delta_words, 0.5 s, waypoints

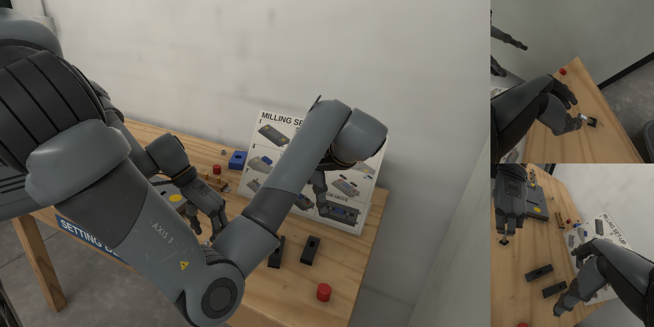R 155 416 598, 1 100 0, -32 0 95, 96, tips 17 -13 122, 29 106 123, 6 107 125, -18 107 121. L -85 531 600, 1 100 0, -92 1 39, 27, tips 17 -25 123, 25 -68 125, 6 -69 125, -13 -40 66. Base. Camera 637, 1 49 87, 100 -2 0

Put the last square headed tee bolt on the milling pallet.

R right 0t500500500r500500500 L right 1 down 63 away 1 tipaway 0 open 1t500500500i500500500m500499499r500500500 B500500500
